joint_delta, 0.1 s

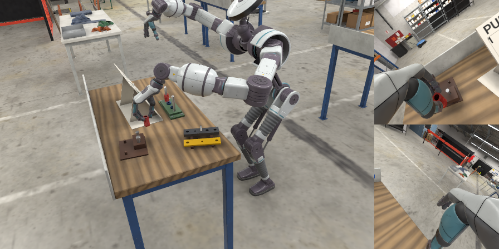R joints 170 75 -115 116 -107 115 -81, 591 -517 334, 1 1 -100, 31 -95 -1, 119, tips 21 -14 152, 30 130 154, 6 130 155. L joints 114 52 -74 93 62 -73 41, 876 293 160, 1 0 -100, -100 0 -1, 20, tips 21 -36 153, 34 -77 155, 8 -77 154. Torso joints 396. Base. Camera 1108 1621 894, -27 -81 -52, -93 36 -8

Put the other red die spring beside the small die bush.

R502500501500500502499500t500500500i500500500m500500500 L520505484570500467563485t501484495i499509498m500508497 T498 B500500500
